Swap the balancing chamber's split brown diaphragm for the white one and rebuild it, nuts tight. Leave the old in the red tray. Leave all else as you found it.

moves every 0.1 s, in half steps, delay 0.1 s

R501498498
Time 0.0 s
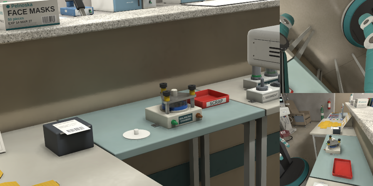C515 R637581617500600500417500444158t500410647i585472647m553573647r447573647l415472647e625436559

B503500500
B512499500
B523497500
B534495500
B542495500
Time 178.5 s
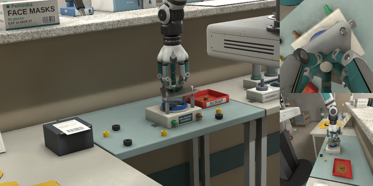C515 R525601640500600500445500584017t500483646i516495647m509513646r491513647l485495647e557451596

R503506499
R503506499
R502508501
R503508499
hold
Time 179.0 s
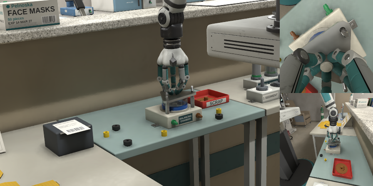C515 R525603640500600500445500584017t500484646i516495647m510513647r491513647l485495646e556453597

hold
R499500496
R495498494
R500498494
R506496494
R512496495
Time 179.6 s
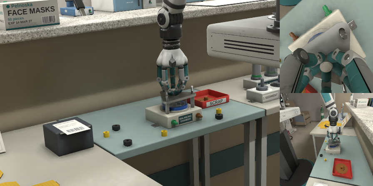C515 R524603640500600500445500584017t500484646i515495647m509513646r490513647l485495647e556453597

R513496500
R511496504
R506498506
R502498507
R498496508
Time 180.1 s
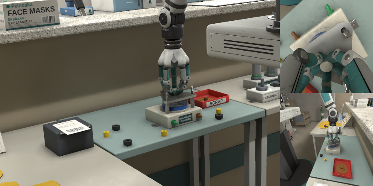C515 R525603640500600500445500584017t500484646i516495648m510513646r491513647l485495647e556453597

R494496505
R492496499
R494494494
R499494491m492487492r510488492l516503491
R504498495
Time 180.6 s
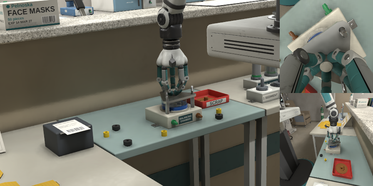C515 R524603640500600500445500584017t500483646i515495647m509513646r491513647l485495647e556454597

R508500501
hold
hold
hold
R503500499500498500500t500506497i490502495m496493496r505494496l508502496
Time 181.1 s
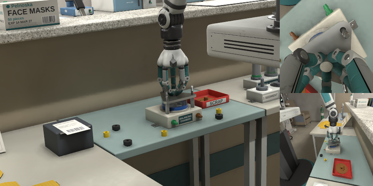C515 R525604640500600500445500584017t500484646i516495647m510513646r491513647l485495647e556454597

Rt500499500i499500500m500499500r500499500l501500500
Ri501500500m500501500r500501500l499500500
R503500499500502500500m501501500r500501500
Rt500500499i501500499r500501499l499500499
Rt500499499m501501499r499501499
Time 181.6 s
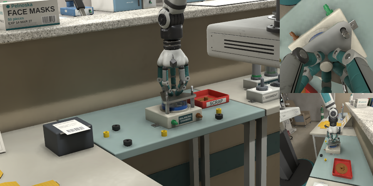C515 R525604640500600500445500584020t500482647i517495648m510515647r490514648l483494647e556454597

Rt500495500i505498500m503504500r497504500l495498500
Rt500491500i510496499m506508499r494508499l491497499
R502496501t500493500i508497499m504506500r495506500l493497500
R502492501t500497500i504499499r497504500l496499500
R503482499
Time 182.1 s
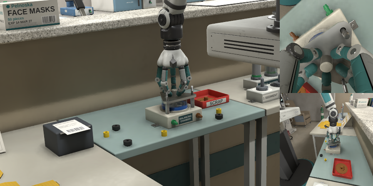C515 R525604640500600500445500584036t500474646i525492646m515521646r485521646l476492646e556454597

R504470499
R504458499
R510452501
R531460510
R555474517
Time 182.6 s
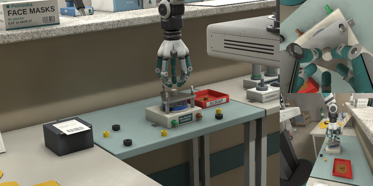C515 R526595640500600500445500584036t500474646i525492646m515521646r485521647l475492647e559448594

R578486525499502502500
R590496528
R595506530500502500500
R595514530501502498500
R592526529501502498500
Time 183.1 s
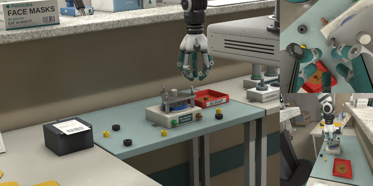C515 R547593648499600500447500585036t500474646i525492646m515521646r485521647l475492647e570445597

R585538525
R567554521500502500500
R550564516
R529558509501502498500
R512542502
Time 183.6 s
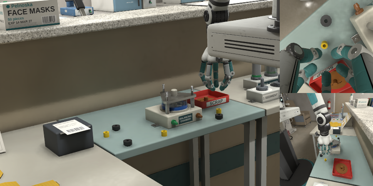C515 R565607654499600499448500585036t500474646i525492646m515521646r485521647l475492647e578453607

R503522499
hold
hold
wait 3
R501498498
R499498497
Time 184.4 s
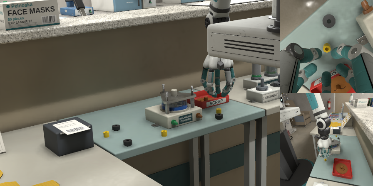C515 R566611654500600500448500586036t500474646i525492646m515521646r485521647l475492647e578457610

hold
hold
hold
R503518499
R503538499
R503558499
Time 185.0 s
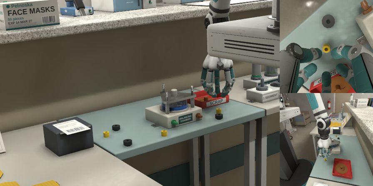C515 R566612654500600500448500586036t500474646i525492646m515521646r485521647l475492647e578458611

R502564501
R501554498
R501536498
R501516498
R502504501
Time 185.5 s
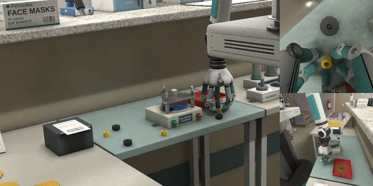C515 R566627654500600500448501586036t500474646i525492646m515521646r485521647l475492647e576469617

hold
hold
R501498498t500501500i499500500m500499500r501499500l502500500
R501498498501498503500t500504500i496501500m498497500r503496500l505501500
Rt500504500
R503498499500502500500t500504500i496501500m498497500r503496500l505502500
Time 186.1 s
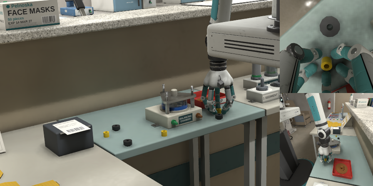C515 R566627654500600500448500585034t500475646i524492646m515521646r485520647l477492647e576470618

Rt500504500i496501500m498497500r503496500l505502500
Rt500504500i496501500m498497500r503496500l505502500
Rt500504500i496501500m497497500r503495500l505502500
Rt500504500i496502500m497496500r503495500l505502500
Rt500504500i496502500r503495500l505502500
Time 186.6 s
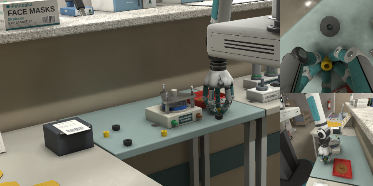C515 R566627654500600500449500586022t500482646i519494646m512516646r490514647l484495647e576470618

Rt500504500i495502500m497496500r504495499l506502499
Rt500499500i499500500m497496500r501499499l501500499
R501496498t500502498i496501498m498498498r503496497l504501497
R501484498500494500500t500506497i492502495m496494496r506492495l508503495
R501466498500486500500t500509495i489504493m495492493r508489493l512504493
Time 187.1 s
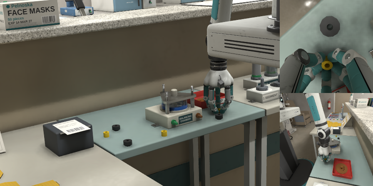C515 R566627654500600500449500586016t500483647i516495648m509513647r491512648l487496647e576470617

R497440497500472500500t500507497i491503495m496494496r506491495l509503495
R493420496500456500500t500506497m496494496
R486408491500440500500
R477408486500432500500m496493496r506491494l509504495
R462416480500428500500t500507496i489503494m495492495r507490493l510504494
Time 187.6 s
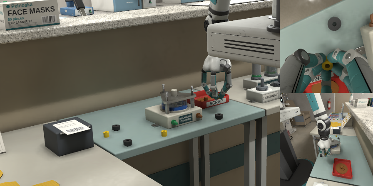C515 R564611653500600500424500565014t500485646i516495646m509513646r492511647l488496646e577456610

R450426472500428500500t500508496i488504494m494491495r508489493l511504494
R434442464498430499500i487504493m494491494
R426460462498434499500l511505494
R430482463500444500500
R441496467499458502500r507489492
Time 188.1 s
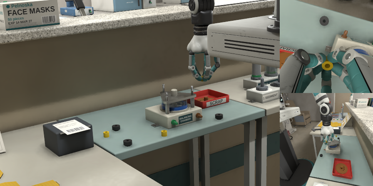C515 R549593645500600500400500506014t500485646i516495646m509513646r492511647l488496646e572444597

R464510480499474502500
R486518491499488502500
R499514497500496500500
hold
hold
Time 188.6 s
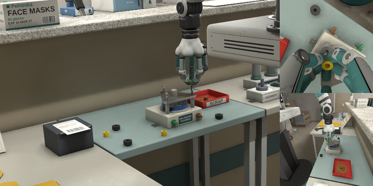C515 R540596641500600500401500483013t500485646i516495646m509513646r492511647l488496647e566445595

R503498499499500502500
hold
hold
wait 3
R504498499
hold
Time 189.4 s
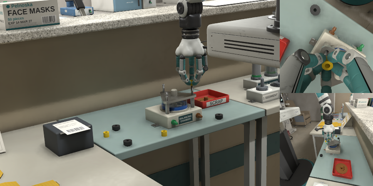C515 R540596641500600500401499483013t500485646i516495646m509513646r492511647l488496647e566445595

hold
hold
R500500500m495490494r507489493
R499500502
R499502504
R501506503
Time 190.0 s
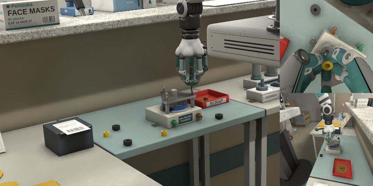C515 R540596641500600500401499483013t500485646i516495646m509512646r492511647l488496647e566446596

R502510501
R503510499
R503510499
R503508499
R502508501
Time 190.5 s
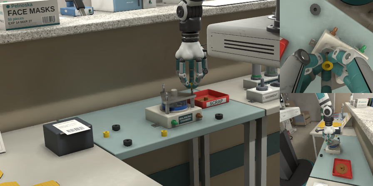C515 R540599641500600499401500483013t500485646i516495646m509512646r492511647l488496647e565447597

R502510501
R503510499
R501510498
R501510498
R503510499i487505492m495491495r506490494
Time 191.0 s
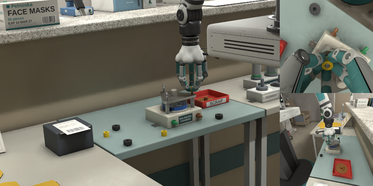C515 R540602641500600500401500483013t500485646i516495646m509512646r492511647l488496647e565449599

R503508499t500506497i490504494m497494497r504493496l507503496
R503508499
R503508499
Rm497493496
hold
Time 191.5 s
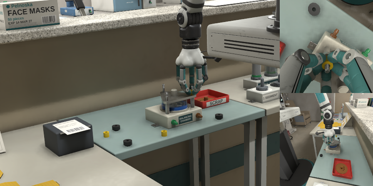C515 R540604641500600500401500483014t500485646i516495646m510513646r492511647l488496647e564451600

Rt501507497i488504494m496492496r505491495l509504495
Rt501506497i490503495m497493496r504492496l507503496
Rt500503498i495502497m498496498r502496498l504502498
R503498499500498500500t500499500i500500499m500499500r501500500l500499500
Ri501500500m500501500r500501500
R500500500500500500500t500499500m501501500l499500500
R500500500500502500500i501500500r499501500
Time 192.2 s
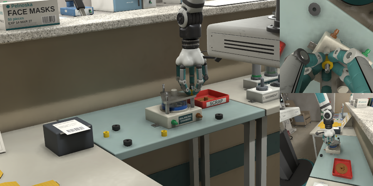C515 R540604641500600500402500482017t500484647i517495647m510514647r491512648l487495647e564451600

Rt500499500m501501500l498500500
R503498499t500495500i505498500m503504500r496505500l494499500
Rt500491500i508497500m505507500r492510499l489497500
Rt500490500i509497500m506508500r492511499l488496500
R503494499i506498500m504505500r495507500
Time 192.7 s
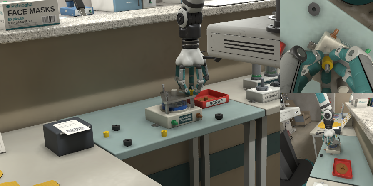C515 R540604641500600500401500483029t500477646i523493646m513518646r487518647l480494647e564451600

R503486499t500497500i502499500r498503500
R503474499
R504460499500496500500
R509444499500488500500
R529450494500472500500
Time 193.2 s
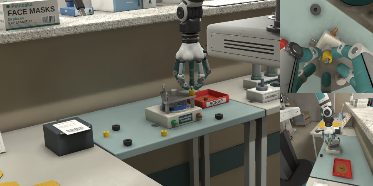C515 R541598641500600500402500481039t500472647i526491646m516522646r484522646l474491647e565448597

R560470490500448500500
R579498487500428500500
R584522487500418500500
R571546489500414500500
R554568490500414500500
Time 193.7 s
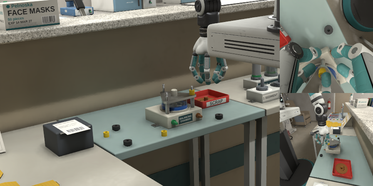C515 R557596639500600500428499431039t500472647i526491646m516522646r484522646l473491647e574442595

R536572492501426498500
R518560495501448498500
R505538497502470501500
R503516499502486501500
R503502499
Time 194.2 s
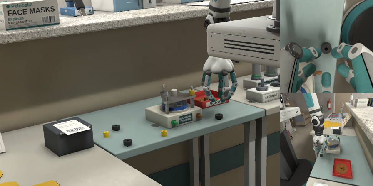C515 R563611638500600500469500405039t500472647i526491646m516522646r484522646l473491647e575452605

R501498498500500500500
R501498498
hold
R503508499
R501526498
R501546498
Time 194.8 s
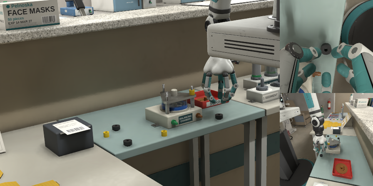C515 R563612638500600500470500405039t500472647i526491646m516522646r484522646l473491647e574453606

R500562500
R500562500
R501548498
R503526499
R503508499
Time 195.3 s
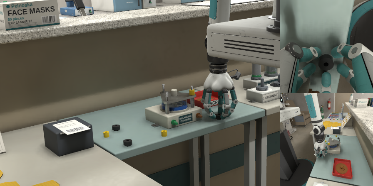C515 R563627638500600499470500405039t500472647i526491646m516522646r484522646l473491647e572465613

hold
R501498498
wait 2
Rt500502500i499501500m499499500r501499500l502501499
R503498499500498500500t500505500i496502500m497497500r503496500l505502499
R503498499500500500500l505502500
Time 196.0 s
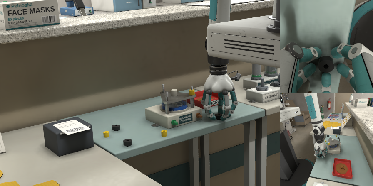C515 R563627638500600500470500405038t500473647i526492646m516522646r484522646l474492647e572466614

Rt500505500i495501500m497497500r503496500l504501500
Rt500505500i495501500m497496500r503496500l504501500
Rt500505500i495501500r503496500l505501500
Rt500505500i495502500m498496500r503496500l505502500
Rt500501500i495502500m500499500r500499500l505502500
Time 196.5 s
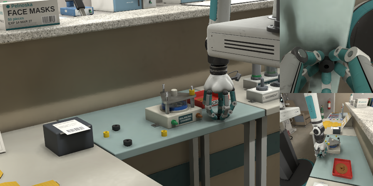C515 R563627638500600500470500405025t500481647i519494647m512517647r488517647l480493647e572466614

Rt500502499i498501499m499498499r502498499l502501499
R501496498t500505497i494502496m495494496r504493496l507502496
R500482500500496500500t500508496i489503494m492490494r507489494l511503494
R500460500500492500500t500509495i488504493m492489493r508488493l512504493
R498430499500480500500m492490494r508489493
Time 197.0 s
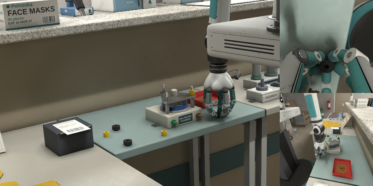C515 R563625638500600500472500404023t500482646i518494646m512516646r488516647l482493647e572464613

R492408499500470500500i489503494
R480400502500462500500t500508496
R469400505500458500500
R450410507500456500500
R432428508500456500500
